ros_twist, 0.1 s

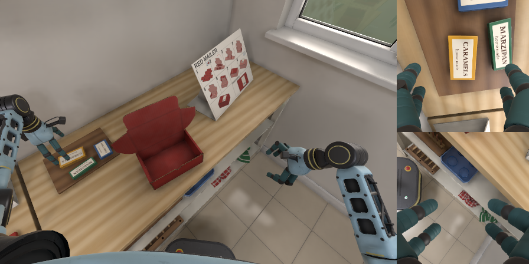R 418 -219 128, 24 50 -83, 96 0 27, 60, tips 19 -38 120, 19 38 120, -19 38 121, -19 -38 120. L 419 586 104, 0 0 -100, -78 -63 0, 111, tips 19 64 131, 19 -64 131, -19 -64 131, -19 63 131. Base. Head 6 54. Camera 126 9 690, 58 6 -81, 10 -99 0

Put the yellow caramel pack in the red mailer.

right_twist: {linear: {x: 0.000, y: 0.000, z: 0.000}, angular: {x: 0.00, y: 0.00, z: 0.00}}
right_gripper: {position: 0.060}
right_thumb: {thumb_x: 0.000, thumb_y: 0.000, thumb_z: 0.000}
right_index: {index_x: 0.000, index_y: 0.000, index_z: 0.000}
right_middle: {middle_x: 0.000, middle_y: 0.000, middle_z: 0.000}
right_ring: {ring_x: 0.000, ring_y: 0.000, ring_z: 0.000}
left_twist: {linear: {x: 0.000, y: 0.000, z: 0.000}, angular: {x: 0.00, y: 0.00, z: 0.00}}
left_gripper: {position: 0.112}
left_thumb: {thumb_x: 0.000, thumb_y: 0.000, thumb_z: 0.000}
left_index: {index_x: 0.000, index_y: 0.000, index_z: 0.000}
left_middle: {middle_x: 0.000, middle_y: 0.000, middle_z: 0.000}
left_ring: {ring_x: 0.000, ring_y: 0.000, ring_z: 0.000}
cmd_vel: {linear: {x: 0.000, y: 0.000}, angular: {z: 0.00}}
head: {pan: 0.00, tilt: 0.00}
